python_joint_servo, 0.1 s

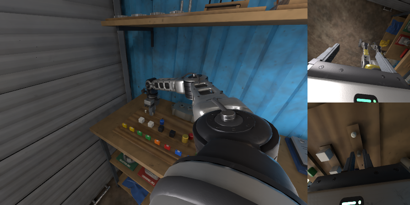R joints 71 71 -87 55 -86 74 -16, 421 -592 42, 0 1 -100, 0 -100 -1, 24. L joints -9 127 29 112 130 -90 35, 340 300 354, 0 0 -100, 0 -100 0, 110. Torso joints 462. Base. Head -58 32. Camera 87 -76 507, 45 -72 -53, -85 -53 0
right.servo_j([1.242, 1.235, -1.524, 0.963, -1.502, 1.297, -0.286])
right.gripper.move(0.024)
left.servo_j([-0.149, 2.219, 0.506, 1.962, 2.276, -1.576, 0.612])
left.gripper.move(0.110)
torso.move(0.462)
base.move(0.000, 0.000, 0.000)
head.move(-1.013, 0.559)

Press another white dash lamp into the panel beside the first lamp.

head.move(-1.011, 0.559)
